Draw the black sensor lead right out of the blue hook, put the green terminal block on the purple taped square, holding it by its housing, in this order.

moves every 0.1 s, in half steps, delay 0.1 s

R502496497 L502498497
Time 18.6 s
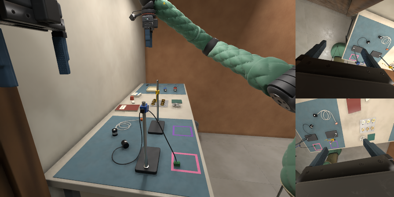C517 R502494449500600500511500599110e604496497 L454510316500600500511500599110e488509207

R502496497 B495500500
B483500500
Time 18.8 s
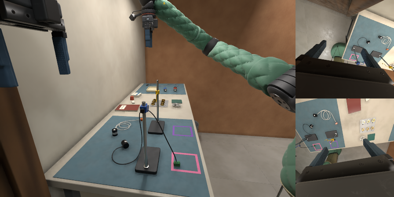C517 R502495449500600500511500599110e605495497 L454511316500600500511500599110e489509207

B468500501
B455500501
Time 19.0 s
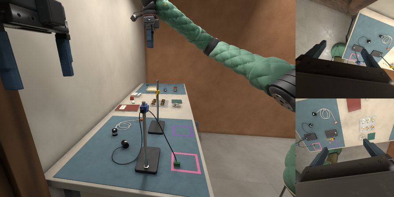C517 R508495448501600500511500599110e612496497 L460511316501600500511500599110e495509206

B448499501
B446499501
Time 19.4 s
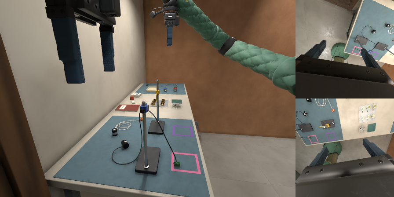C517 R532494445500600500510500599110e632496494 L484509312500600500510500599110e517509204

B478500499
hold
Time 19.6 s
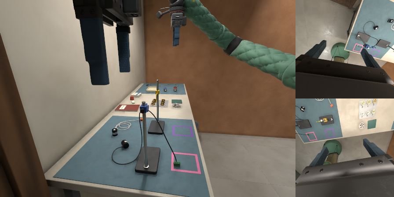C517 R537494445500600500510500599110e637495494 L489510312500600500510500599110e522509204

hold
hold
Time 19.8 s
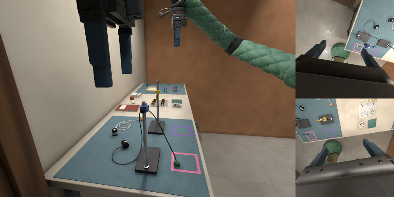C517 R535495445500600500510500599110e637495494 L487511312500600500510500599110e522509204

hold
hold
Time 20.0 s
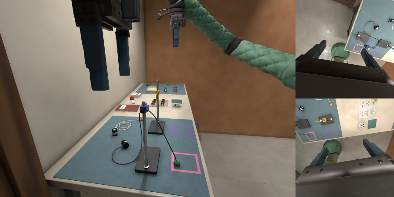C517 R536495445500600500510500599110e638496494 L488511312500600500510500599110e522509203

hold
L501498498
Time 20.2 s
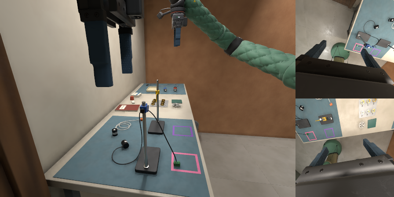C517 R537494445500600500510500599110e638496494 L489510312500600500510500599110e523509203

hold
hold
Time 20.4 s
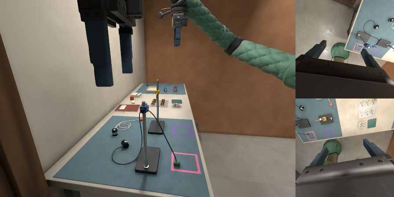C517 R536495445500600500510500599110e638495494 L488510312500600500510500599110e522509203

hold
R503500482
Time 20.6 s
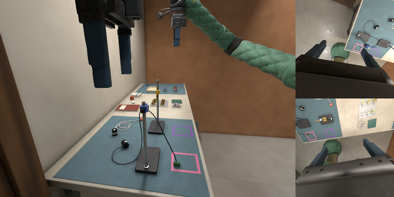C517 R536495445500600500510500599110e638496494 L488510312500600500510500599110e522509203

R502508462500498503493
R499518440501498506500
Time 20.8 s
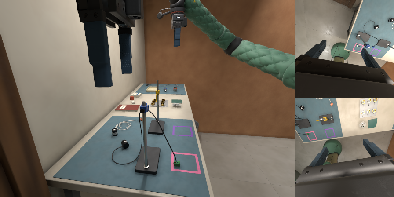C517 R536496441499600500510500600110e637495494 L488510312500600500510500599110e522509203

R499524423500498507486
R499528406500496510500e477486491
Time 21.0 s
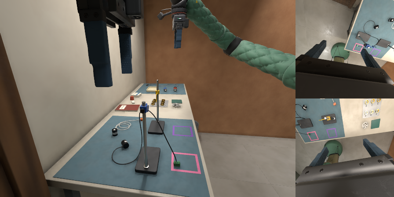C517 R536499434497600500509500600096e636495493 L488510312500600500510500599110e522509203

R498530397500496510494e472480487
R498532393500496510500e462482485
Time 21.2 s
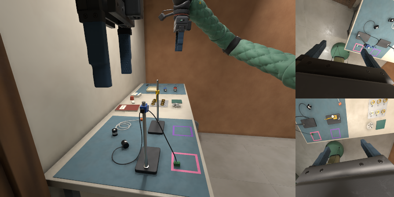C517 R535502423493600501508500600090e634493492 L488510312500600500510500599110e522509203

R497534392499496509494e457482484
R497534392497496510500e457478481
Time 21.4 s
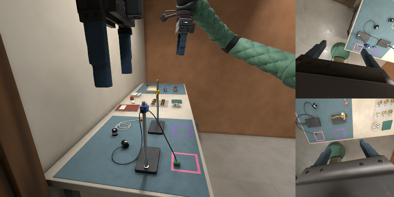C517 R535506412490599501506500600084e630491491 L488510312500600500510500599110e522509203

R497536392499496512493e452478478
R498540397500496510500e448480477
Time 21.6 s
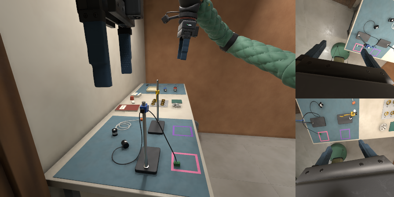C517 R534510401486599500505500600077e626488488 L488510312500600500510500599110e522509203

R496546399500496510494e444480475
R496554403499496512500e444486475
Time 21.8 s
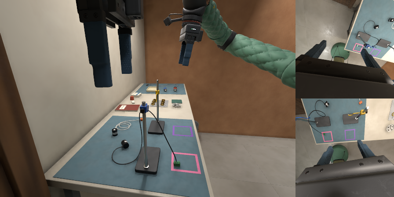C517 R533516390482598501503500600071e620485486 L488510312500600500510500599110e522509203

R495560410497496510494e444492475
R494568417499496512500e442496475
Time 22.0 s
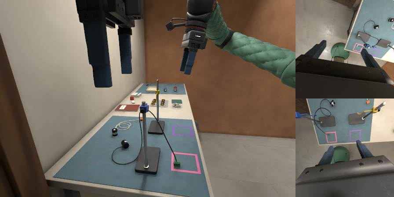C517 R533522380478598500502500600065e615484483 L488510312500600500510500599110e522509204

R493576424499496512495e442502475
R493582431498494513500e443510476
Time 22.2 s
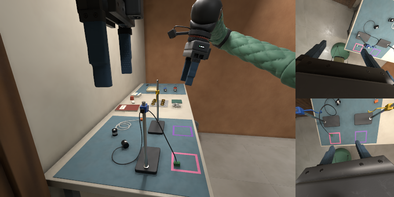C517 R532531372474597500501500600060e609483480 L488510312500600500510500599110e522509204

R492590435498494513495e440516477
R493592445501496513500e440518477
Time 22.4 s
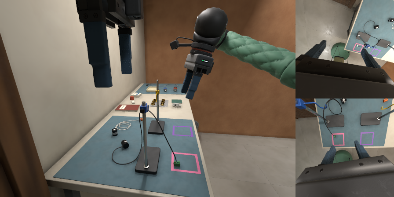C517 R531540365470595499498501600055e604484478 L488510312500600500510500599110e522509204

R492596450501496513495e437524474
R491594454499496512500e439530476
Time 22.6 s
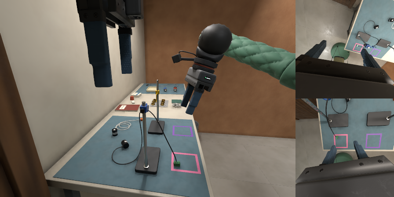C517 R530551360466594499497500600050e598486475 L488510312500600500510500599110e522509204

R493596455499494512497e435534473
R493590458499496512500e437534472
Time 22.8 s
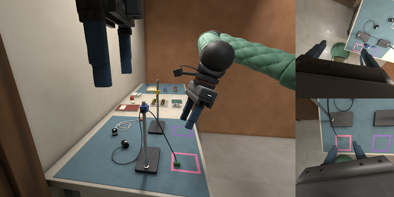C517 R529562355462592498495500600047e591489473 L488510312500600500510500599110e522509204

R494572464500496510500
R497552473500498507500
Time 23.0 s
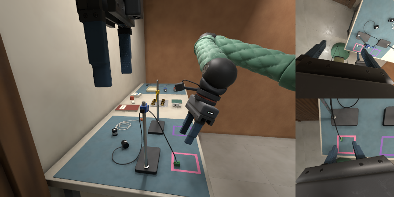C517 R528570351459591497494500600047e586491470 L488510312500600500510500599110e522509204

R498534482501498506500
R501514491
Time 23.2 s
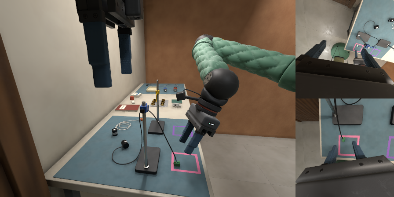C517 R527574349457590497493500600047e583494468 L488510312500600500510500599110e522509204

R502502497
hold
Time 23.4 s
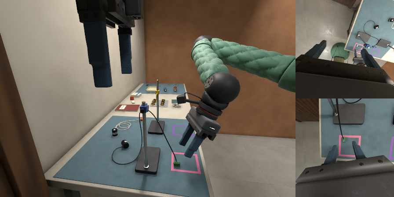C517 R527575349456590497493500600047e582494468 L488510312500600500510500599110e522508204

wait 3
R502496497
R504494495
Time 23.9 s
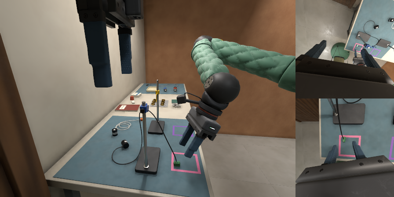C517 R527575349457590497493500600047e582494468 L488510312500600500510500599110e522509204

hold
hold
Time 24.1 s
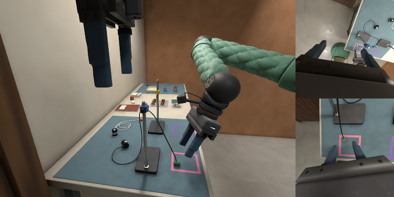C517 R528575349456590497493500600047e582494468 L488510312500600500510500599110e522509204

hold
R501500498500504500497
R500502497500510500496
